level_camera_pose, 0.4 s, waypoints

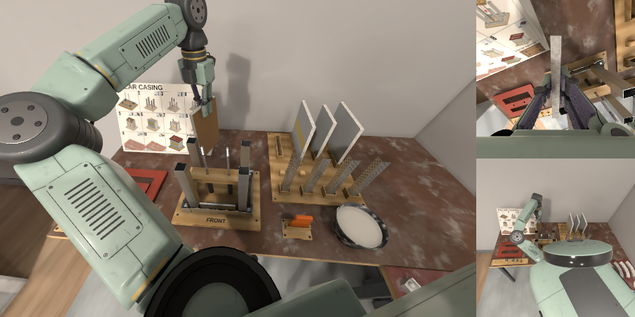R -115 280 490, 0 100 1, 90 0 -44, 12. Base. Head -17 47. Camera 529, 0 73 68, 100 0 0
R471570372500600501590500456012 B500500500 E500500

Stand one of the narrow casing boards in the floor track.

R454570355500600500594500467008
